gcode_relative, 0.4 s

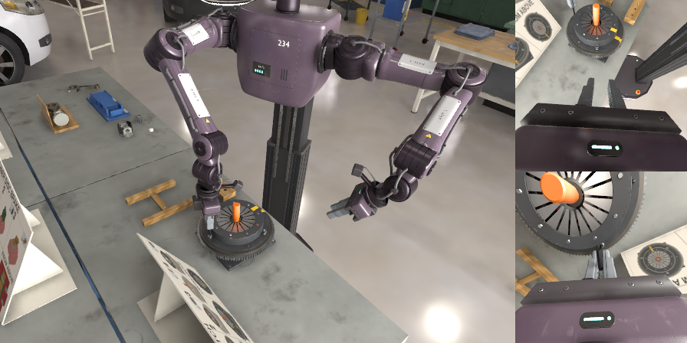R 483 -12 134, 0 0 -100, 71 70 0, 6. L 359 327 252, 0 -67 -74, -100 0 0, 24. Base. Camera 1138 446 951, -72 -34 -61, -46 89 5

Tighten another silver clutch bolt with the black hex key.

T1 G91 G1 X0.1 Y0.6 Z-0.4 A0.0 B-0.2 C-30.0 S0.3
